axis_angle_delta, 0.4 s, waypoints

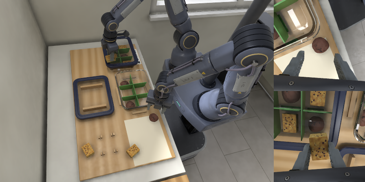R 445 -310 124, 0 0 -100, -7 100 0, 35. L 324 72 99, -2 -1 -100, -82 58 1, 60. Base. Camera 639 430 877, -27 -51 -81, -93 35 10

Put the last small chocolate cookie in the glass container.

right position: -6.6 7.9 -0.4; rotation: 0.02 0.04 -1.00 5.4; gripper: 3.3
left position: -0.3 0.4 -4.6; rotation: 0.24 -0.42 0.88 2.8
base: 0.0 0.0 0.0
